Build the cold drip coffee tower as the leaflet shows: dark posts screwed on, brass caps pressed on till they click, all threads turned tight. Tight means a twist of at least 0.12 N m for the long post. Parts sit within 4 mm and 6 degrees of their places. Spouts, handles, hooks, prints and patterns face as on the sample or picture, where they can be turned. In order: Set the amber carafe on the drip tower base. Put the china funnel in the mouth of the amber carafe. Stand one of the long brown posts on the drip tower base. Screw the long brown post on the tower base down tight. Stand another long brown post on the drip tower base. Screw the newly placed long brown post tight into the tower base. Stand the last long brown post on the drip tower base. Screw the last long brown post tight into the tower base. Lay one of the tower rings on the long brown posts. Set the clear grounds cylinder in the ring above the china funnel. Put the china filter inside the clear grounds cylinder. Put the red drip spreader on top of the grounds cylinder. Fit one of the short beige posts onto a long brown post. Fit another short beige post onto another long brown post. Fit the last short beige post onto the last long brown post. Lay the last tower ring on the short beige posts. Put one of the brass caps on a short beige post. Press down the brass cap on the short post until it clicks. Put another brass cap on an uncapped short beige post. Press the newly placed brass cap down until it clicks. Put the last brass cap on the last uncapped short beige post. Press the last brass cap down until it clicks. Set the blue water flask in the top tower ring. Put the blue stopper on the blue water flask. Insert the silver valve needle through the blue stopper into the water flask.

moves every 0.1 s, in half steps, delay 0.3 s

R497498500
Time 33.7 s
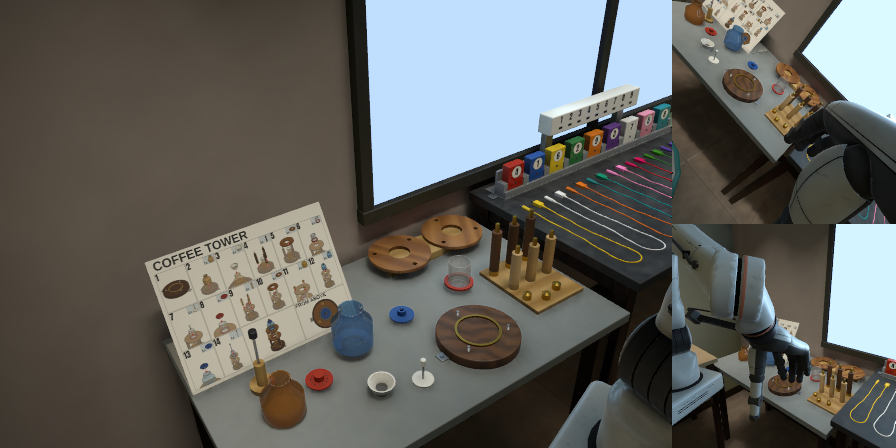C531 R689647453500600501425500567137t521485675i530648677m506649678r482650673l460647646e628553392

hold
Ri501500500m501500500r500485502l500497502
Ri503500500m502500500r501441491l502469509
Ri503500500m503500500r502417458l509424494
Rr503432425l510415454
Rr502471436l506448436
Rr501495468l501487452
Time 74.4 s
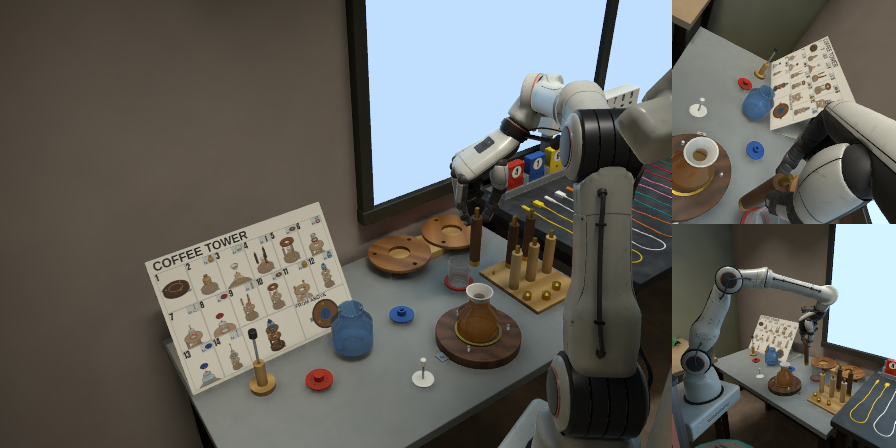C531 R567666526501600503401501483008t521546677i522586678m509564589r485560579l469559572e589585435

R482558473
R494548489
R500526497
R501508499
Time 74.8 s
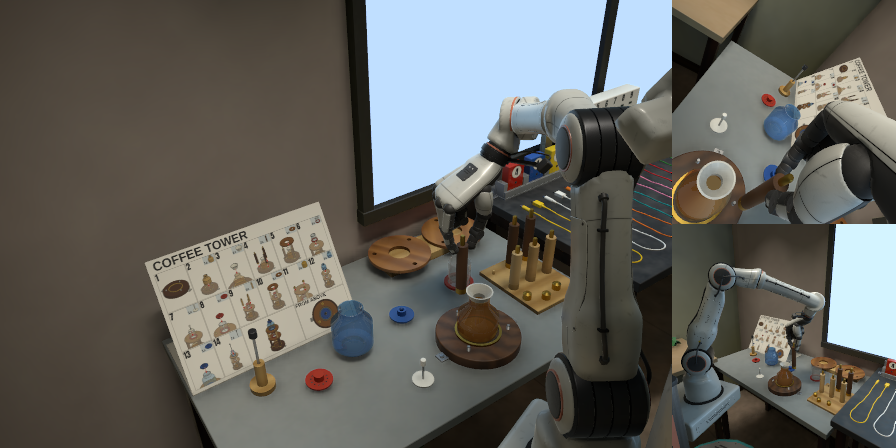C531 R558676513501600502405501469008t521546677i522586678m509564589r485560579l469559572e585582429

hold
R500498497
R499500499
R497510500499500501500
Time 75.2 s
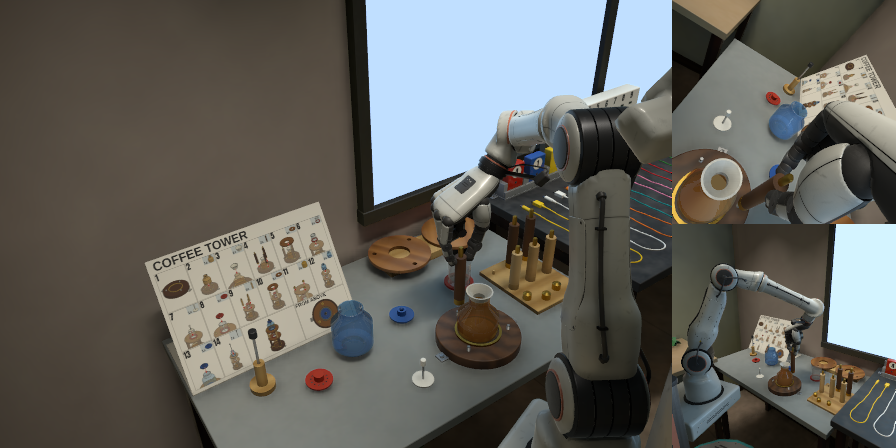C531 R557681513500600501405501469008t521546677i522586678m509564589r485560579l469559572e585583430

R497520500496500501500
R499522501
R499518501
R499508499
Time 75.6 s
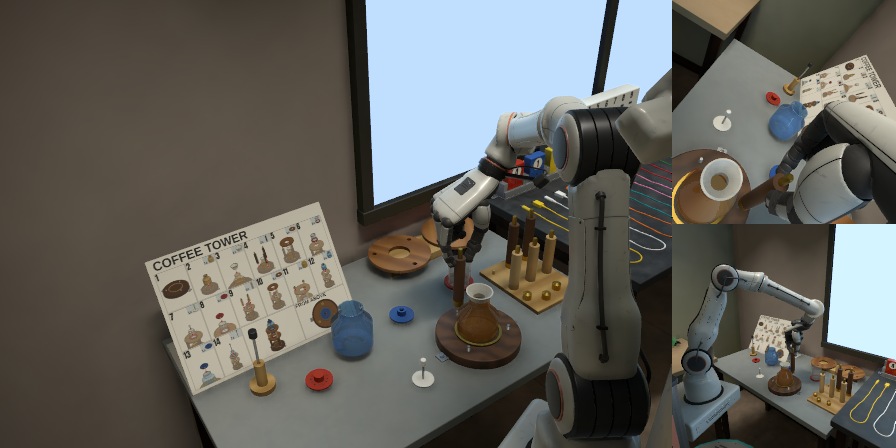C531 R557683513500600500405500469008t521546677i522586678m509564589r485560579l469559572e585583431

R500502497
hold
hold
hold
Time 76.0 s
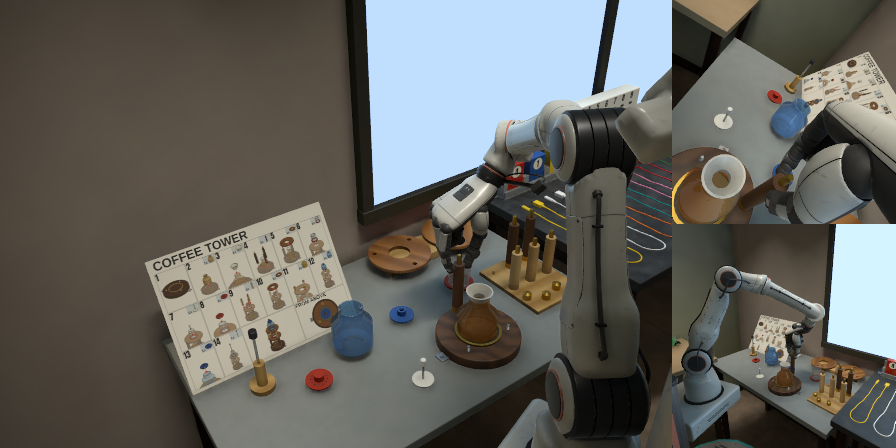C531 R557687513500600499405499469008t521546677i522586678m509564589r485560579l469559572e585584434

hold
R501502499
R503504497
R503506497
R501508499
R499508499
R500508497
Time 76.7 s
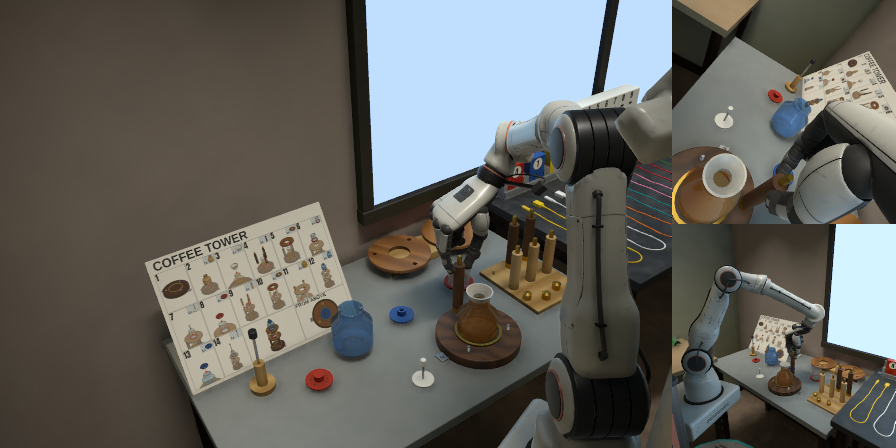C531 R557687513500600499405499469008t521546677i522586678m509564589r485560579l469559572e585584434

R501508499
R500508500
R499508499
R500498500
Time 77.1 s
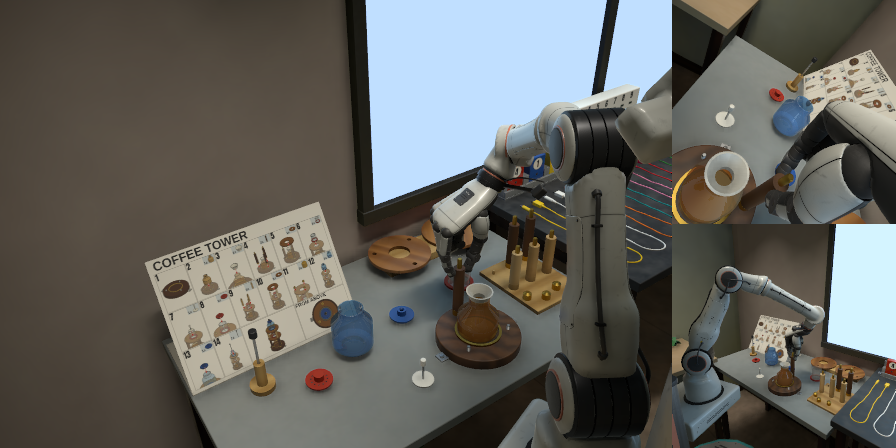C531 R557689513500600499405499469008t521546677i522586678m509564589r485560579l469559572e585584435

hold
hold
hold
hold
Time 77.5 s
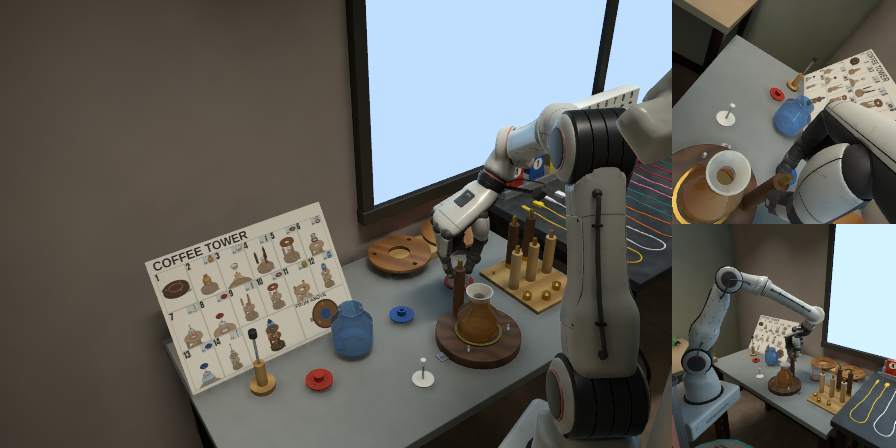C531 R557690513500600499405499469008t522546677i522586678m509564589r485560579l469559572e585585435

hold
Rt501515496i502485496m500500501r500500501l500500501
Rt501502499i501498499m500500502r500499502l500499502
Rt500495500i500505500m500499503r500499503l501499503
Rt496496500i504504500m500499504r500499503
Rt489499500i510501500m500500504r500500503l501500502
Rt484505500i514495500l500500502
Rt485508500i513492500m500500502r500500502
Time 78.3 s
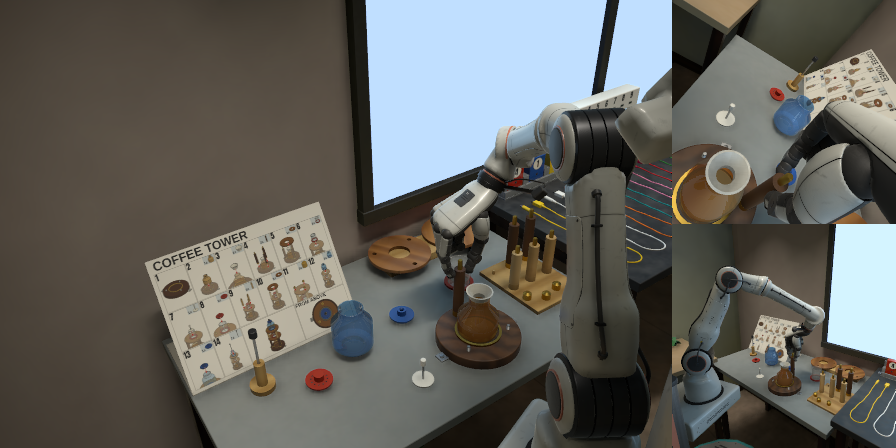C531 R557690513500600499405499469012t522543677i522589678m510563591r486559582l469558575e585585435

Rt493509500i506492500m500500502l501499502
Rt504512499i499489498r500499502
Rt511515498i494486496m500500502
Rt512514498i493485495
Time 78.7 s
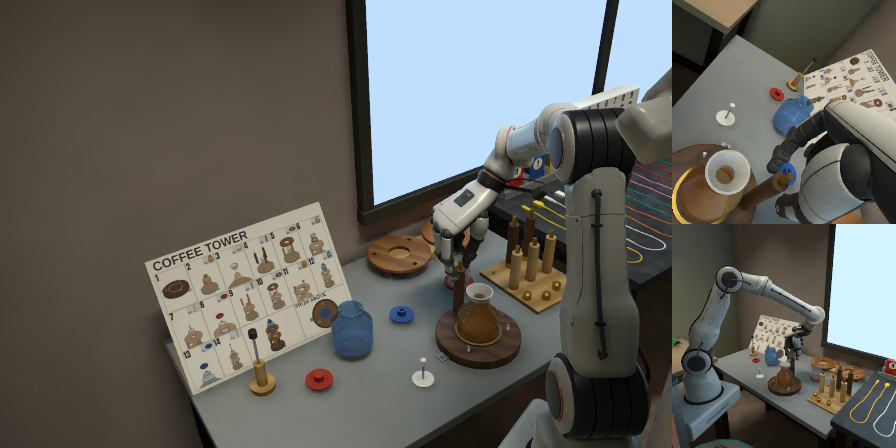C531 R557690513500600499405499469005t504548677i539584679m510563595r486559585l469558577e585585435

Rt513508499i494489496r500500501l500500501
Ri494489496
Rt514509497i494489495
Rt514511497i494488495m500500501
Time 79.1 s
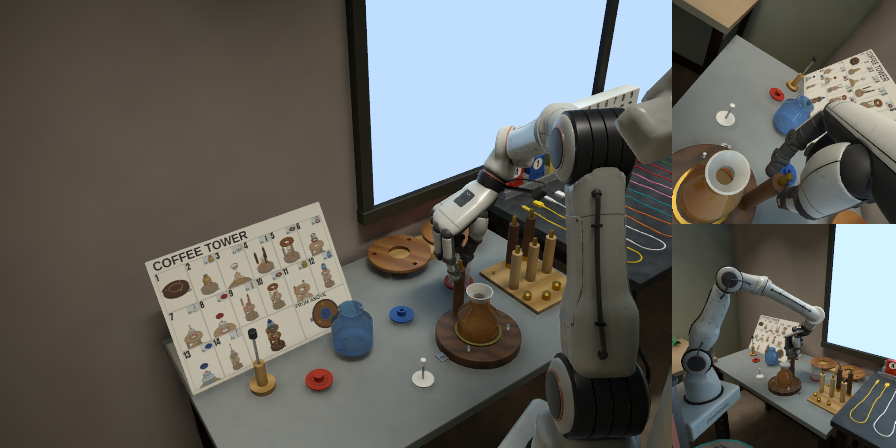C531 R557690513500600499405499469000t507554677i537580679m509563597r486558587l469557578e585585435

Rt514512496i494487494
Rt514514495i494486494
Rt513515495i494485495
hold
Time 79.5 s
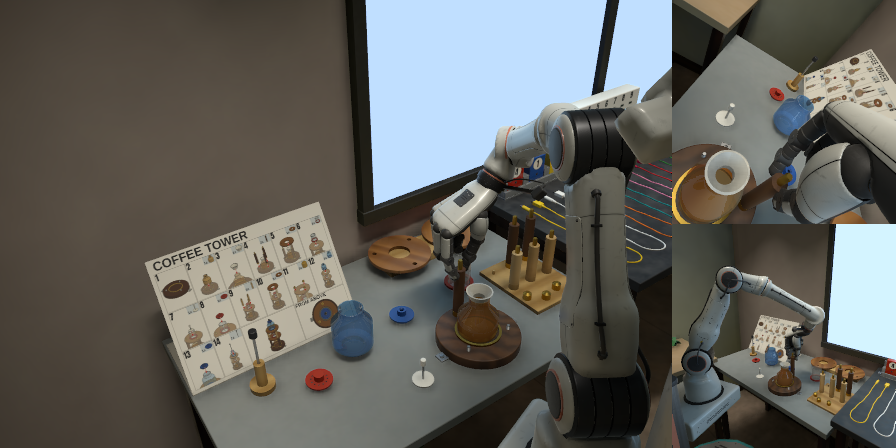C531 R557690513500600499405499469003t512549677i532584679m509563598r486558588l469557579e585585435

Rt510517495i499484495r500500501
R501498496t502498499i498502499
Rt500495499i499505499
Rt498496500i502504500
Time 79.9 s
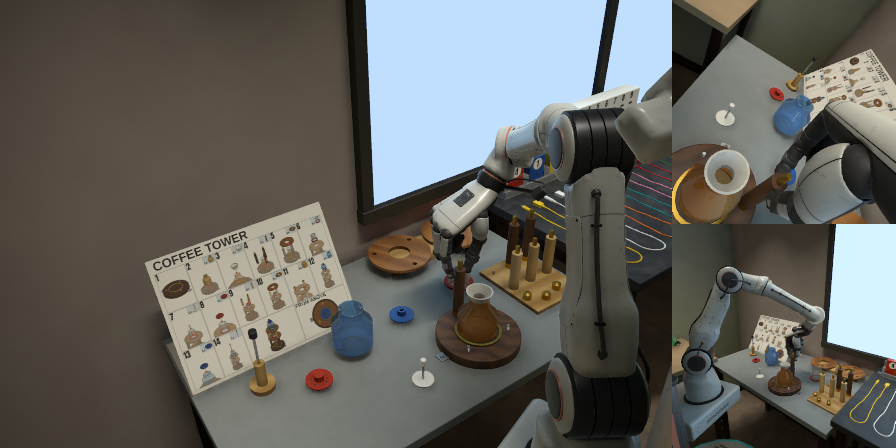C531 R557690513499600499405499469007t520546677i523586679m509563598r486558588l469557579e585585435

Rt492499500i507501500
Rt486504500i513497500
Rt484508500i514493500
Rt490509500i510492500
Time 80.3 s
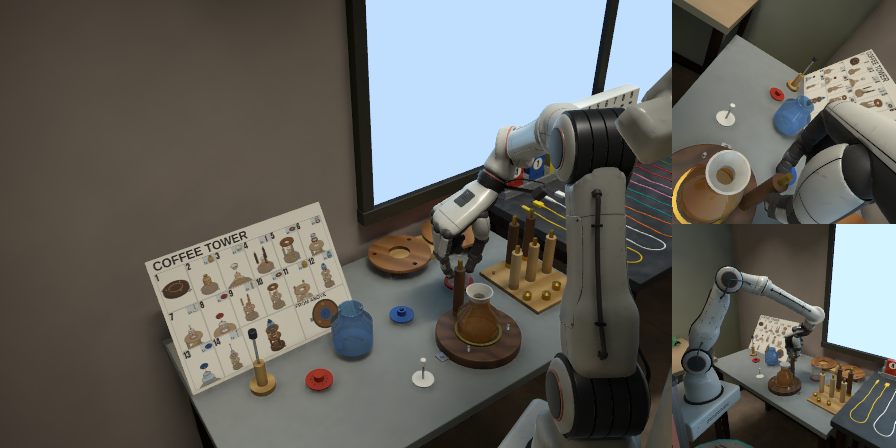C531 R557690513500600499405499469014t520542677i524590678m510563598r486558588l469557579e585585435

Rt500510500i502490499
Rt509513499i495487497
Rt512514498i493485496
Rt513509499i494489497
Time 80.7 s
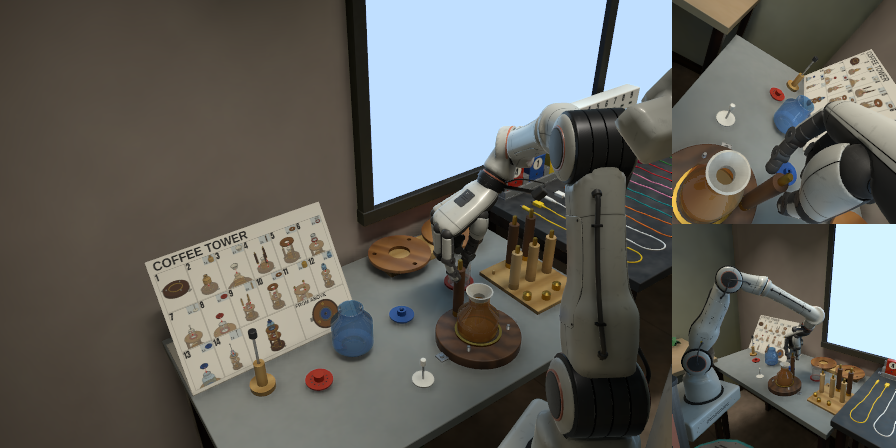C531 R557690513500600499405499469002t503550677i539583678m509563598r486558588l469557579e585585435

Rt513509498i494490496
Rt513509498
Rt513511497i494489495
Rt514512496i494488495
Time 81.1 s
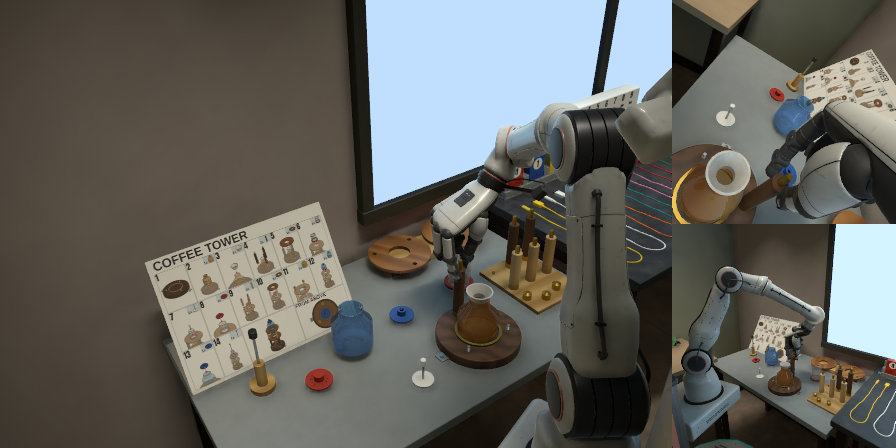C531 R557690513500600499405499469000t508552678i536580679m509563598r486558588l469557579e585585435

Rt514513495i494487494
Rt513515495i494486494
Rt512516495
Rt510517495i498485495
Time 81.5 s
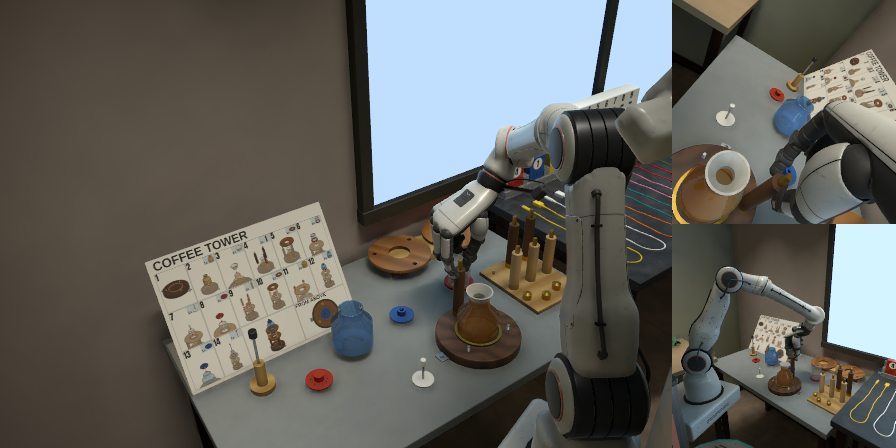C531 R557690513500600499405499469005t513548677i530584679m509563598r486558588l469557579e585585435

Rt503499499i498501500
Rt501496499i499504500
Ri500505500
Rt495498500i505502500
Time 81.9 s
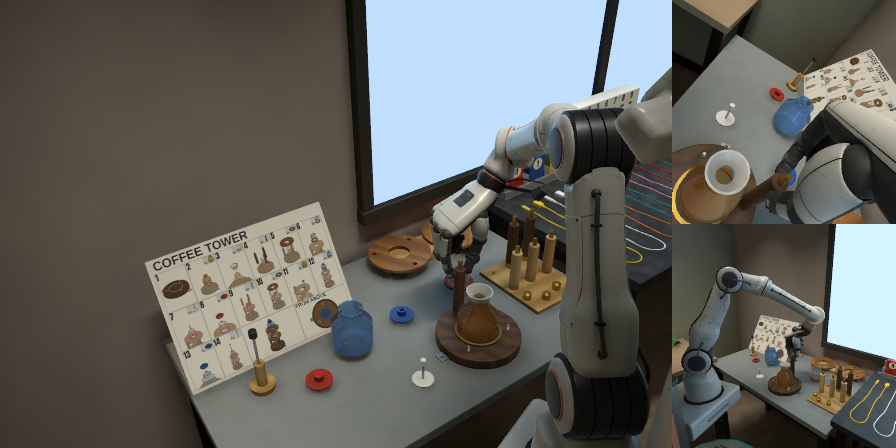C531 R557690513500600499405499469008t521546677i522586678m510563598r486558588l469557579e585585435

Rt488502500i511499500
Rt484506500i515494500
Rt486508500i512492500
Rt495509500i505491499
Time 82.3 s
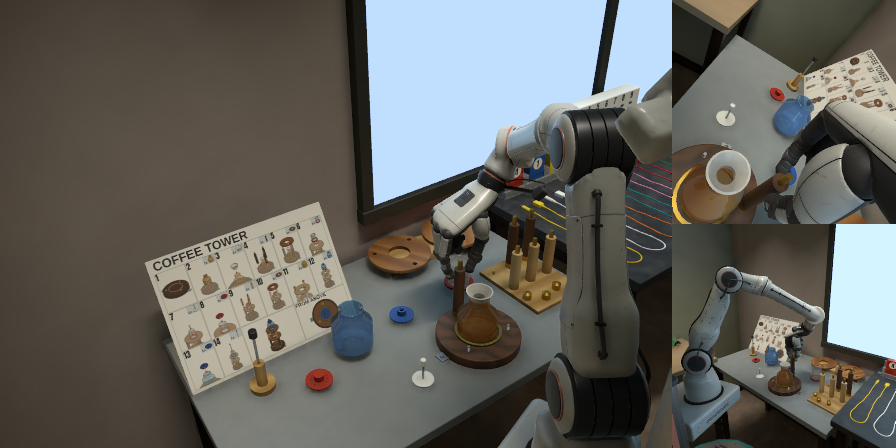C531 R557690513500600499405499469014t519542677i526590679m510563598r486558588l469557579e585585435

Rt505512499i497488497
Rt511515498i493485496
Rt514509499i494489497
Ri494490496
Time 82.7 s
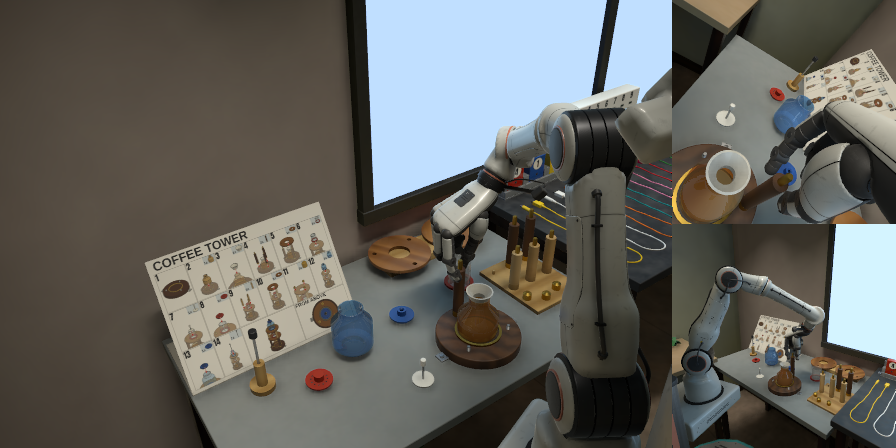C531 R557690513500600499405499469000t504551677i539581678m509563598r486558588l469557579e585585435

Rt513510498
Rt513511497i494489495
Rt513512496i494488495
Rt514513496i494487495
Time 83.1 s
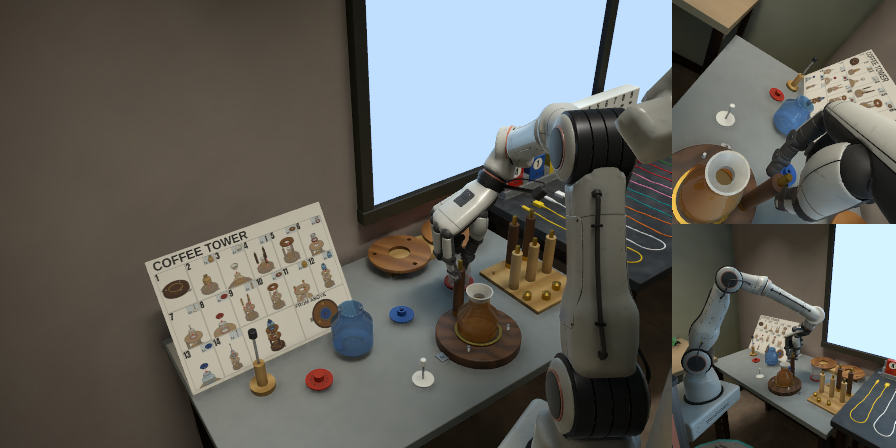C531 R557690513500600499405499469000t509551677i535581679m509563598r486558588l469557579e585585435

Rt513514495i494486494
Rt513516495i495486495
Ri496485495
Rt504500500i497501500
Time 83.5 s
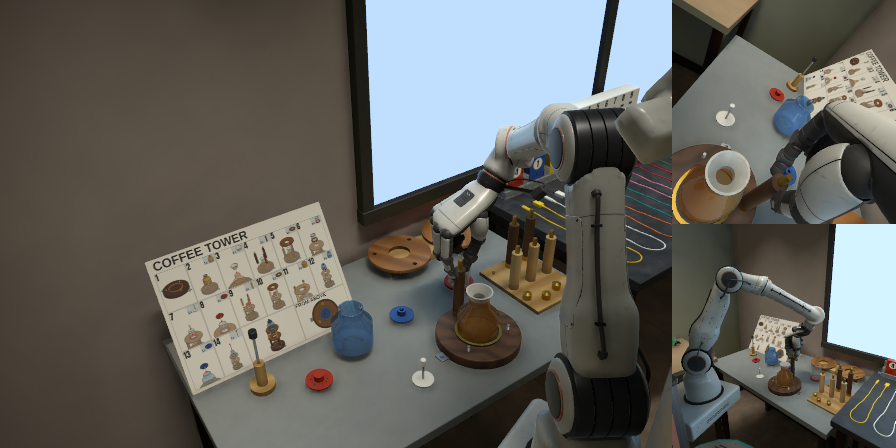C531 R557690513500600499405499469005t514547677i529584679m509563598r486558588l469557579e585585435

Rt502498499i499503499
Rt500496499i500504499
Rt498497500i503503500
Rt491500500i509500500
